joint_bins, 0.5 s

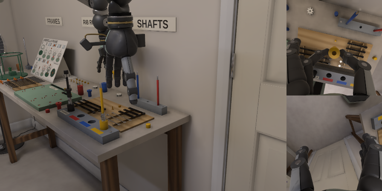R joints -39 133 22 112 -54 21 52, 483 -373 274, 0 0 -100, 0 100 0, 126, tips 0 -75 145, 23 74 147, 0 74 147, -23 74 147. L joints 100 26 -115 96 -74 -8 -80, 586 186 191, 21 17 -96, 52 -85 -4, 20, tips 0 20 144, 23 -83 143, 0 -18 146, -23 -84 143. Torso joints 833. Base. Camera 325 -989 465, 30 90 -32, 94 -33 -4

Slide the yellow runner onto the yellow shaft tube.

128 128 128 128 128 128 128 255 128 128 128 128 128 128 128 128 128 128 128 128 168 79 114 154 136 166 194 12 128 128 128 128 129 129 128 128 128 128 130 129 128 128 128 128
